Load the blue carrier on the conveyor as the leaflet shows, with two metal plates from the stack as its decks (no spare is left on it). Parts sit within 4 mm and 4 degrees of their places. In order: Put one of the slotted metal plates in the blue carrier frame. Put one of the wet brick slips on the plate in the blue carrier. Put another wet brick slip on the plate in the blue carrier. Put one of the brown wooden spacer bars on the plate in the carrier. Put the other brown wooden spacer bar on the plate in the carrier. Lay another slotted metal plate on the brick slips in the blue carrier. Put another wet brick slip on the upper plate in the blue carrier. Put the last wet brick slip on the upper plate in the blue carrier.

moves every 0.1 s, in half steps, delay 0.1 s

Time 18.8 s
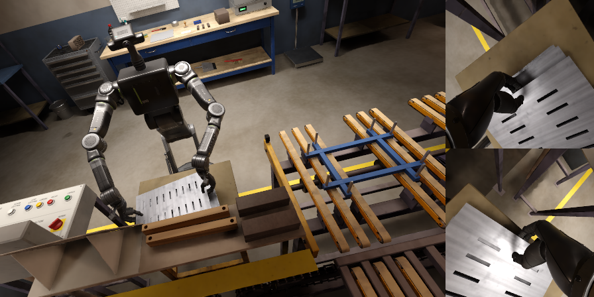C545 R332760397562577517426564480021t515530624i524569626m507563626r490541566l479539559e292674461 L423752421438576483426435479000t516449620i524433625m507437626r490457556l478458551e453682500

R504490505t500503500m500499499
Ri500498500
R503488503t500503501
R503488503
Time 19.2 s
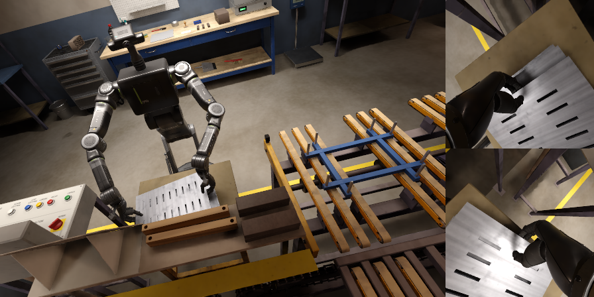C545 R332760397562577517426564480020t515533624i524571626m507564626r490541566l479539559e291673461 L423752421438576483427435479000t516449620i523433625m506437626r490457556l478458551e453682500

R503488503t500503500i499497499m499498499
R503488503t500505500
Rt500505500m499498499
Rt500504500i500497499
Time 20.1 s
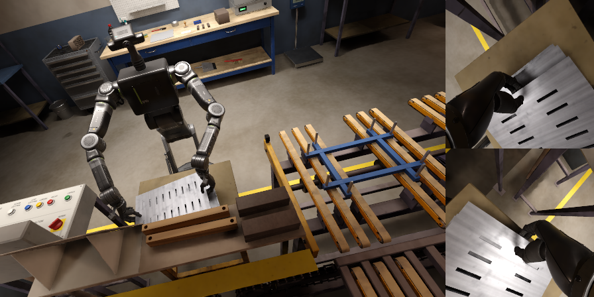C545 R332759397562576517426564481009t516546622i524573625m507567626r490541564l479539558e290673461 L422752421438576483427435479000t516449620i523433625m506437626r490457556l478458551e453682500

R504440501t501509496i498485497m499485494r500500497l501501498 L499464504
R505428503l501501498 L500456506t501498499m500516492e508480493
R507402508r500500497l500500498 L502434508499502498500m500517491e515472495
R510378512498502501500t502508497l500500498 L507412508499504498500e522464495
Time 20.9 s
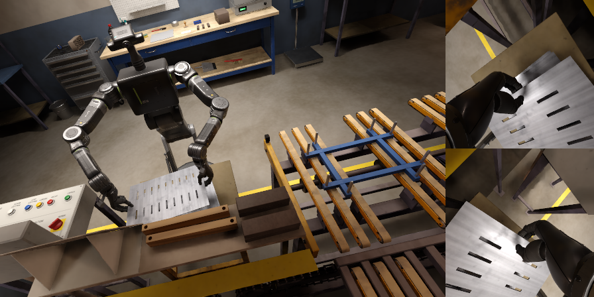C545 R333730400563576515426565482004t515549621i523570625m507566626r491540558l479541552e275654461 L424729423437576484426435481001t515450620i524432625m506436627r490457556l478458551e462672502

R516382518501502502500l500501499 L511386509e512452492
R516380518498502501500m499486493r500501499 L512386511501504497500e510450491
R515380521498502501500t502505498 L510388512e508450491
R515382521m499485493r500502499 L510390512499504498500e505450490
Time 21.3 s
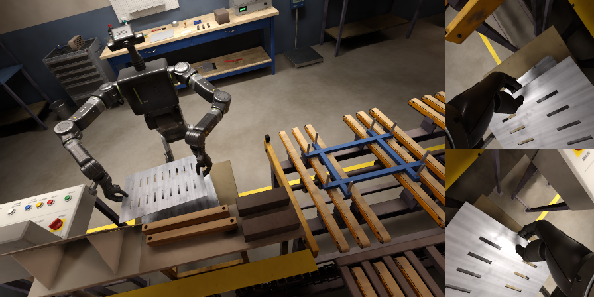C545 R336710403563576514426565483004t515549621i524570625m507566626r490542556l478542551e272644461 L427709424437576485426435482001t515450620i523432625m505436627r490457556l478458551e465663502

R513386521 L508394512499504498500e503452489
R514394519498502501500 L508402512e498458488
R511418515 L505424511501504497500e497464490
R509440510 L502446508
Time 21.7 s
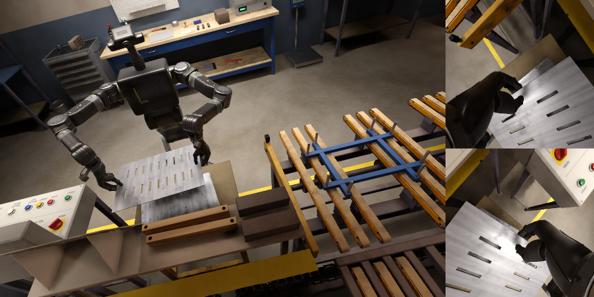C545 R337694406563576514425565485004t515549621i524570625m507566626r490543556l478542551e271638462 L429694425437576486426435484001t515450620i523432625m505436627r490457556l478458551e467657501

R506464506 L501470504
L499484504
Rt502504498m499484492
hold
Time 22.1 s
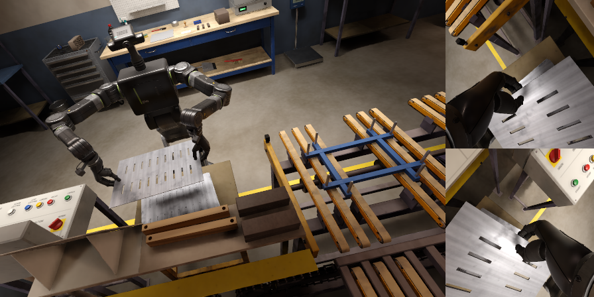C545 R338689407564576513425565485004t515549621i524570625m507566626r490543556l478542551e271636462 L429688426437576487426435485001t515450620i523432625m505436627r490457556l478458551e467654501

hold
B500501500
Lt501498500i499513496m500517490 B500504500
Rt502503499 B501508500
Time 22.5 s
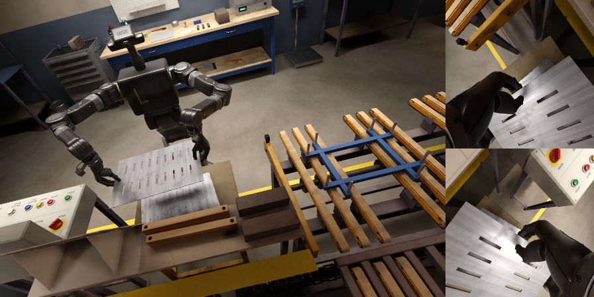C545 R338689407564576513426565485004t515549621i524570625m507565626r490543556l478542551e271636462 L430688426437576487425435484001t515450620i523432625m506436627r490457556l478458551e468654501

B501512500
B501517499
B502522499
B502525499
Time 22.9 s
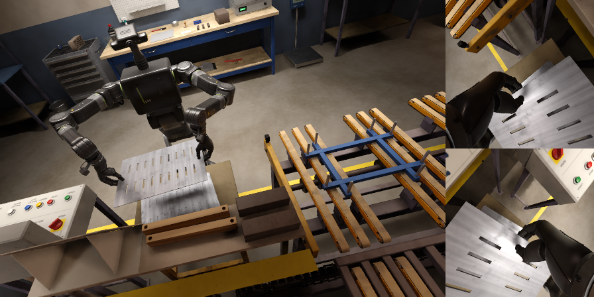C545 R343689408564576513426565485004t516549621i524570625m507565626r490543556l478542551e276636463 L435688426437576487425435485001t516450621i524432625m506436627r490457556l478458551e472654502

B502529500
B502533499
B503537499
B503540499
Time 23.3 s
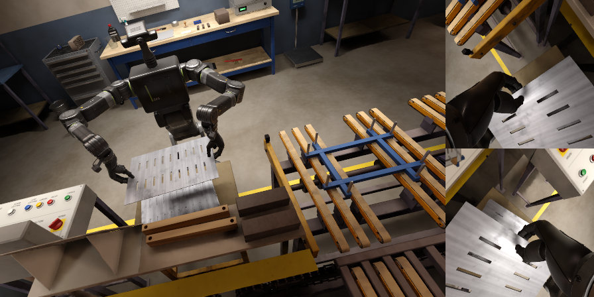C545 R358689410564576513425565486004t516549621i524570625m507565626r490543556l478542551e292636466 L450688428436576487425435485001t516450621i524432625m506436627r490457556l478458551e488654503

B503544499
B503547498
B504551498
B504553499
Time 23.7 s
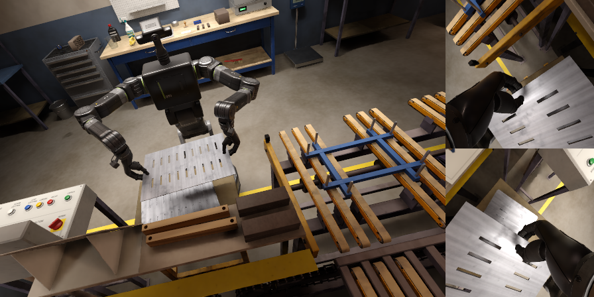C545 R375689412564576513425565486004t516549621i524570625m507565626r490543556l478542551e306636468 L467688430436576487425435485001t516450621i524432625m506436627r490457556l478458551e503654505

B504556499
B504558498
Rm498483491 B505561498
B505563498
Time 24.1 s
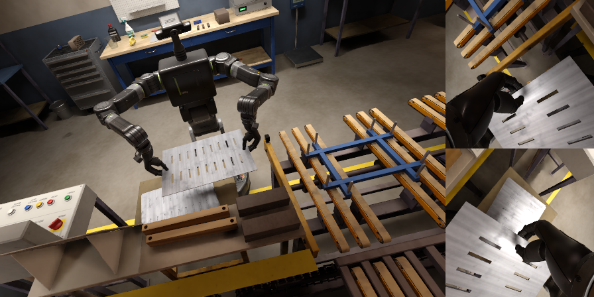C545 R399689415564576513425565486004t516549621i524570625m507565626r490543556l478542551e329636471 L491688433436576487425435485001t516450621i524432625m506436627r490457556l478458551e526654507

B505564498
Rm500485492 B505565498
B505567498
Ri499488497m500484492 B505568498
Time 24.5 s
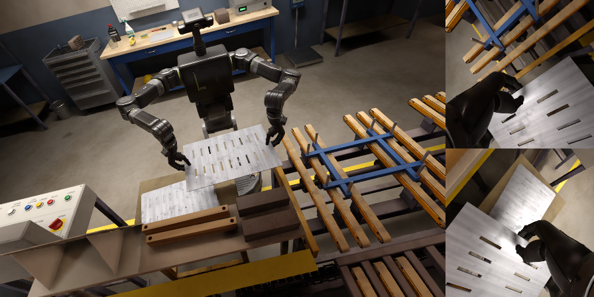C545 R426689419564576512425565487004t515549621i524570625m505565625r490543556l478542551e357636475 L518688436436576488425435486001t516450621i524432625m506436626r490457556l478458551e554654510

B505569498
B505570498
B505569498
B505569498
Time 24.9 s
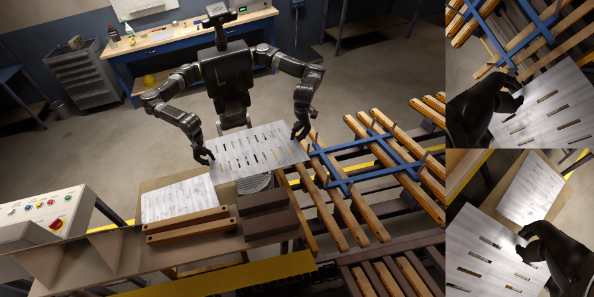C545 R459689423564576512425565487004t515549621i524569625m506565626r490543556l478542551e393636480 L551688439436576488425435486001t516450621i524432625m506436626r490457556l478458551e590654513

B505569498
B505568498
B505568498
B505566498
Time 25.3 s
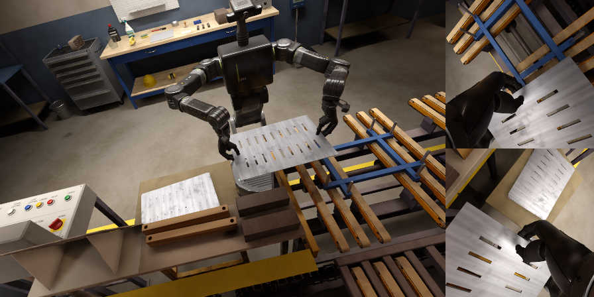C545 R484689426564576511425565488004t515549621i524569625m506565626r490543556l478542551e415636483 L576688441436576489425435487001t516450621i524432625m506436626r490457556l478458551e613654515

B504565499
B504562498
B505561498
B505558498
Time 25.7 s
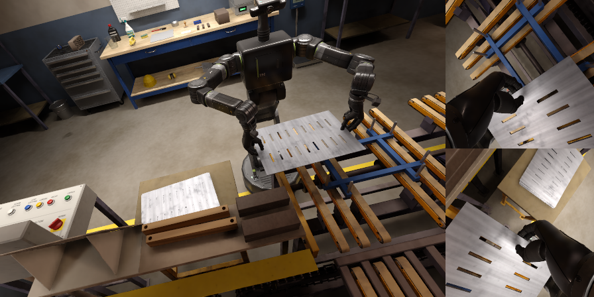C545 R511689429564576511425565488004t515549621i524569625m506565626r490543556l478542551e443636486 L604688444436576489425435487001t516450621i524432625m506436626r490457556l478458551e640654518

B504557499
B504554499
B504551499
B503548498
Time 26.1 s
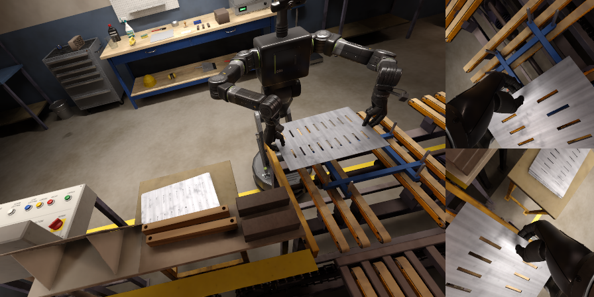C545 R535689431564576511425565488004t515549621i524569625m506565626r490543556l478542551e467636489 L627688446436576489425435487001t516450621i524432625m506436626r490457556l478458551e665654519

B503545498
B503541499
B503538499
B502534499
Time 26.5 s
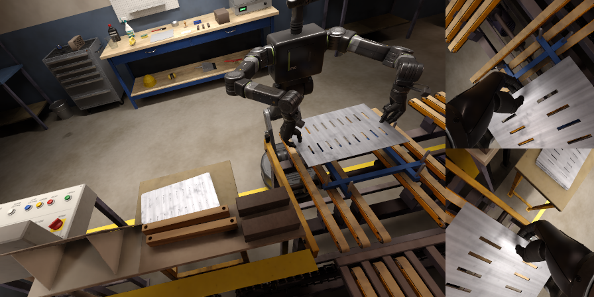C545 R555689433564576510425565489004t515549621i524569625m506565626r490543556l478542551e490636491 L648688448436576489425435488001t516450621i524432625m506436626r490457556l478458551e688654521

B502530499
B502526499
L493488504 B502522499
B501517499
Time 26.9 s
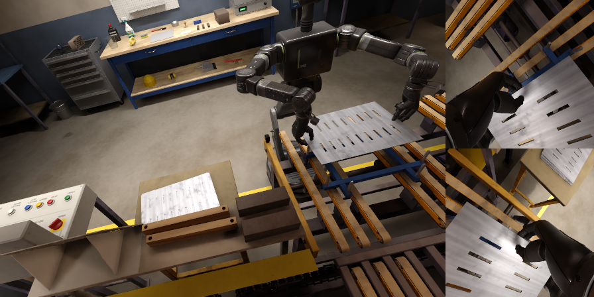C545 R565689434564576510425565489004t515549621i524569625m506565626r490543556l478542551e499636493 L658688449436576490425435488001t516450621i524432625m506436626r490457556l478458551e697654522

B501513500
B501509500
B500505500
hold
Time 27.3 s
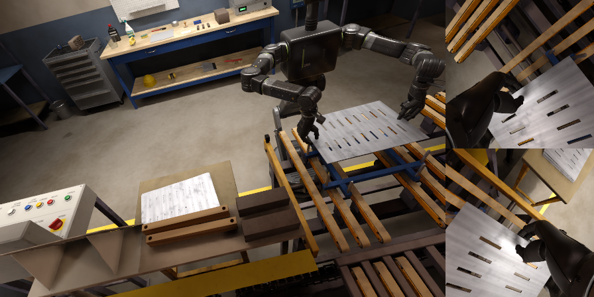C545 R570689435564576510425565489004t515549621i524569625m506565626r490543556l478542551e505636493 L663688449436576490425435488001t516450621i524432625m506436626r490457556l478458551e703654522

hold
hold
hold
hold
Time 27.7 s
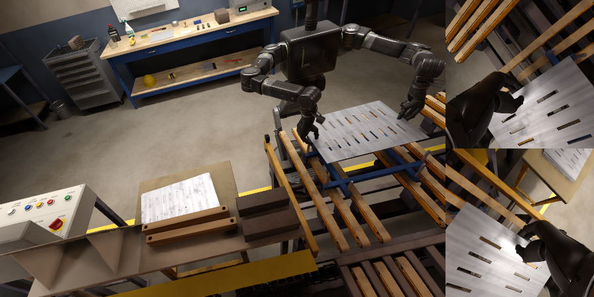C545 R570689435564576510425565489004t515549621i524569625m506565626r490543556l478542551e506636493 L662688449436576490425435488001t516450621i524432625m506436626r490457556l478458551e704654522

hold
Li498514496
hold
hold
R508488500 L502496499
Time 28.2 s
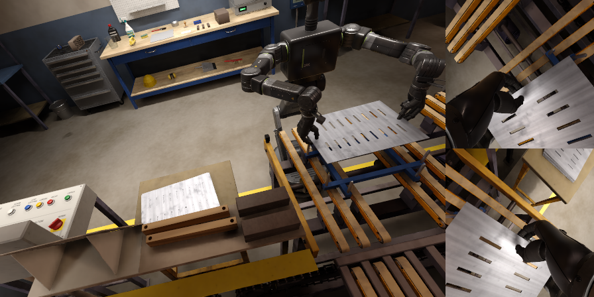C545 R570689435564576510425565489004t515549621i524569625m506565626r490543556l478542551e506636493 L663688449436576490425435488001t516450621i524432625m506436626r490457556l478458551e704654522

R512494492 L506502492501500497500
R520504483501500502500 L514512483
R524510476501500504500 L518518476504502499500
R529514472501500504500 L523524472
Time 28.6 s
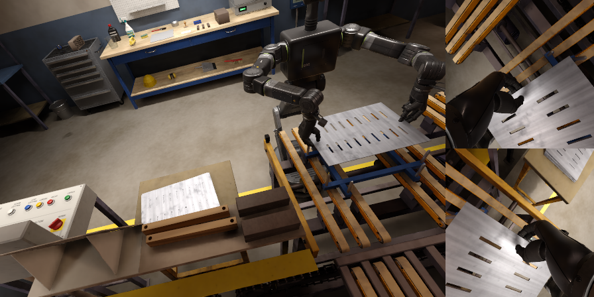C545 R572691432564576511425565490004t515549621i524569625m506565626r490543556l478542551e508637492 L664690446436576490425435488001t515450621i523432625m506436626r490457556l478458551e703655521

R527514473501500502500 L520524471504502499500
R527514473501500502500 L521522473
R526512475 L518520476501500497500
R523506480501500502500 L515514481501500497500
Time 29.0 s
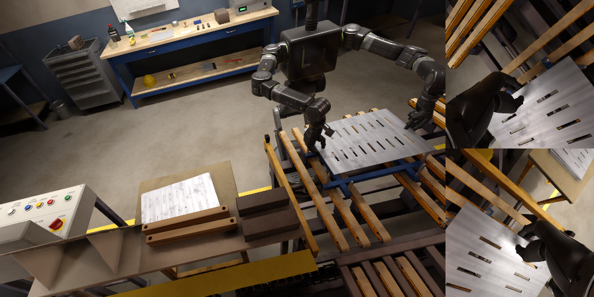C545 R576697426564576512424565491004t515549621i524569625m506565625r490543556l478542551e517640489 L669697440435575493426434487001t516450621i523432625m506436626r490457556l478458551e698656518

R517502488 L510508486
L505498494
R506486500
hold
